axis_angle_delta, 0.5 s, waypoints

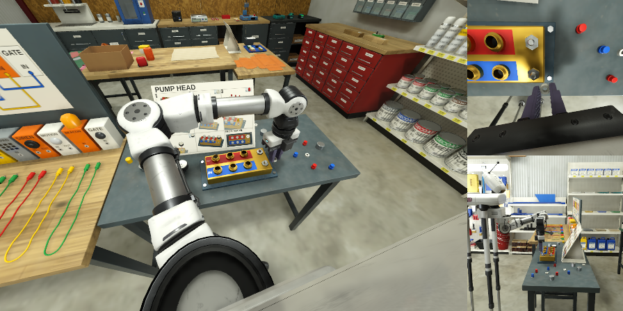R 564 -289 106, 0 -1 -100, 13 -99 1, 18. Base. Head -18 48. Camera 245 -24 541, 64 -21 -74, -31 -95 0

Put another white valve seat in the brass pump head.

position: 7.5 11.5 1.6; rotation: 0.93 0.37 0.04 0.2; gripper: 1.3
base: 0.0 0.0 0.0
